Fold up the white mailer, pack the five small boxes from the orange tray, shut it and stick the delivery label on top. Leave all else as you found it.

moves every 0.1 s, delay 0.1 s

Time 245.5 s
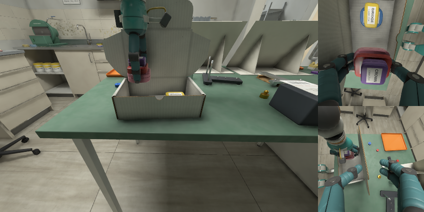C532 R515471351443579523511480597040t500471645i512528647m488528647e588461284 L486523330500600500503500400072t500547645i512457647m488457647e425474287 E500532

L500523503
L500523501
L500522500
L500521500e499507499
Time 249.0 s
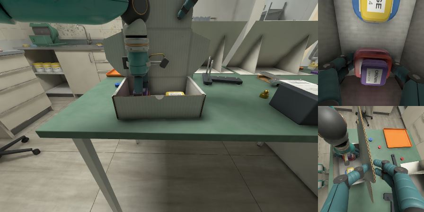C532 R515486351444579524512479597008t500487646i512513647m488512647e591470283 L486545332500600500503500400072t500547645i512457646m488458646e427485286 E500532

Rt500505500i500495500m500495500
Rt500505500i500495500m500495500
Rt500502499i500498499m500498499 L500505499
Rt500510495i500493496m500493496
Rt500517490i500487493m500487493
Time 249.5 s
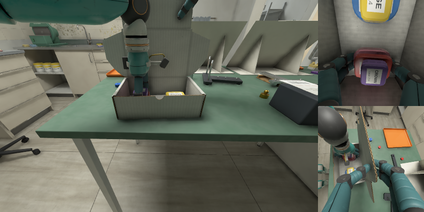C532 R515486351444579524512480597001t500491646i512508647m488508647e591470283 L486545332500600500503500400072t500547645i512457646m488458646e427485286 E500532

Rt500521488i500485492m500484492
hold
Ri500485493
hold
hold
R501499501
hold
R501499501
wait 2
R501500502507499500500e508500496
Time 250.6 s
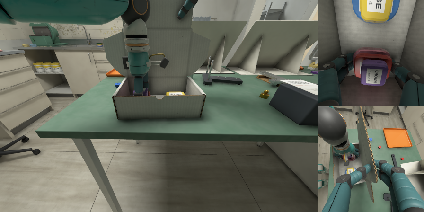C532 R515486352444579523512480597000t500493645i512507646m488507646e591470283 L486545332500600500503500400072t500547645i512457646m488458646e427485286 E500532

R501502503515498500500
R501504502521497500500
R501506503524497500500
R500509505525497499500t500518490i500482491m500486493 L499505500
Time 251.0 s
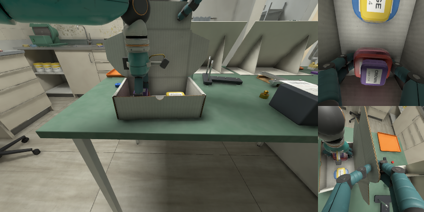C532 R515487353442571540509457590000t500493644i512509647m488506646e596473280 L487545332500600500503500400072t500547645i512457646m488458646e427485286 E500532

R500512506525497499500
R500516506525497498500t500517491i500478489 L499506500
R500520506525497498500
R500523507525497498500
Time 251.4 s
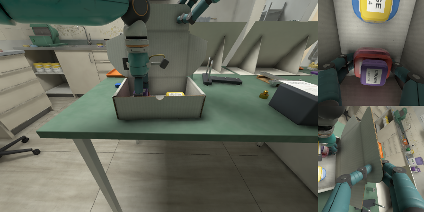C532 R515489356441551562506426567000t500494643i512513648m488507646e604481274 L486545332500600500503500400072t500547645i512457646m488458646e427485286 E500532

R500525508525498497500t500514493i500475488
R499527508525499497500
R499527509525499497500 L499505500
R499526509525499498500
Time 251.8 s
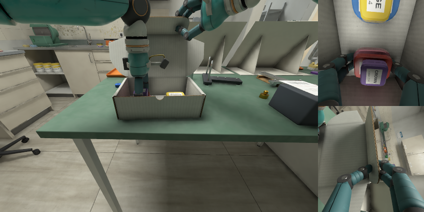C532 R515495360440525576502406533000t500495643i512511647m488508646e606495268 L486545332500600500503500400072t500547645i512457646m488458646e427485286 E500532

R499521507522499498500 L499504500
R500508498504499498500
R500493489485500498500i500480490m500483492
R500486484476501498500
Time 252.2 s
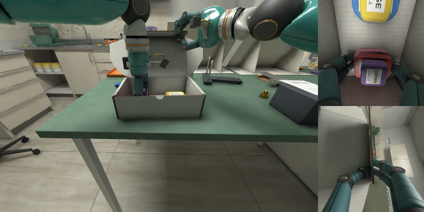C532 R515499361439510579500401513000t500494644i512509646m488508646e604507263 L486545332500600500503500400072t500547645i512457646m488458646e427485286 E500532

R500486483474501498500
R501488486476500498500
R501490489481500499500 L499505500
R500495493489500499500e502480505
